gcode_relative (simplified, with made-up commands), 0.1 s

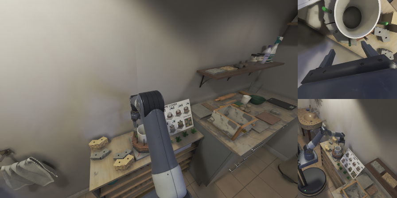R 613 -38 212, 1 -1 -100, -77 63 -1, 86. Base. Camera 23 117 829, 77 -34 -54, -40 -92 0

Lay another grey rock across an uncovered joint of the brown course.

G91 G1 X-4.0 Y6.3 Z4.4 A0.0 B0.0 C2.5 S85.6
